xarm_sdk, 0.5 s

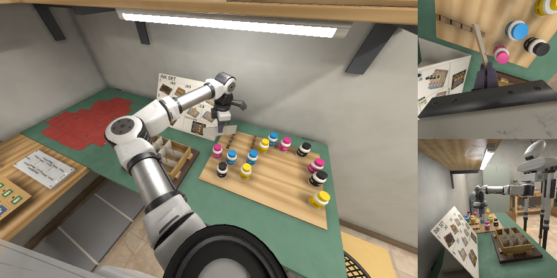R 766 92 154, -1 2 -100, -92 -39 0, 2. Base. Head 14 46. Camera 248 19 624, 68 17 -72, 24 -97 0
arm.set_servo_cartesian([765.8, 91.8, 153.9, 180.0, 1.4, -67.0])
arm.set_gripper_position(19)
base.move(0.0, 0.0, 0.0)
head.move(13.8, 45.8)

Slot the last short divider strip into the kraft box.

arm.set_servo_cartesian([720.1, 158.7, 153.9, 180.2, 2.5, -47.0])
arm.set_gripper_position(24)
base.move(0.0, 0.1, 0.0)
